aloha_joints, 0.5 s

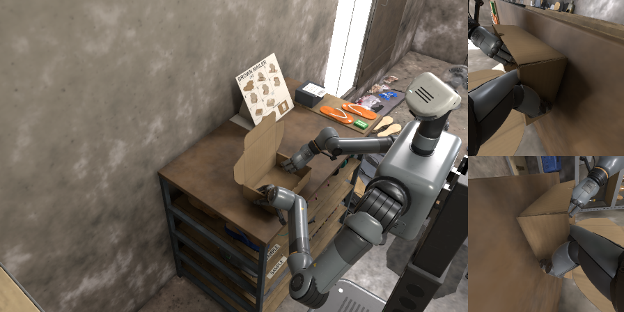R joints 2 45 -32 121 42 -41 -61, 521 -136 22, 66 -2 -75, 3 100 -1, 4, tips 17 38 121, 25 58 123, 6 59 125, -14 60 120. L joints 12 48 -49 121 15 -45 -43, 522 110 27, 74 19 -64, -2 97 26, 4, tips 17 -42 122, 25 -64 124, 6 -62 124, -14 -59 120. Torso joints 718. Base. Camera -34 1011 1249, 44 -59 -68, -80 -59 0
[0.205, 0.830, -0.854, 2.103, 0.266, -0.792, -0.758, 0.05, 0.017, -0.042, 0.122, 0.025, -0.064, 0.124, 0.006, -0.062, 0.124, -0.014, -0.059, 0.120, 0.030, 0.778, -0.556, 2.104, 0.734, -0.717, -1.066, 0.04, 0.017, 0.038, 0.121, 0.025, 0.058, 0.123, 0.006, 0.059, 0.125, -0.014, 0.060, 0.120, 0.718, 0.000, 0.000, 0.000]

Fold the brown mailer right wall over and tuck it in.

[0.177, 0.819, -0.854, 2.094, 0.198, -0.766, -0.758, 0.10, 0.018, -0.039, 0.123, 0.025, -0.068, 0.124, 0.006, -0.065, 0.124, -0.014, -0.062, 0.120, 0.002, 0.782, -0.567, 2.086, 0.726, -0.633, -1.131, 0.09, 0.017, 0.035, 0.122, 0.025, 0.062, 0.124, 0.006, 0.062, 0.125, -0.014, 0.063, 0.120, 0.716, 0.000, 0.000, 0.000]
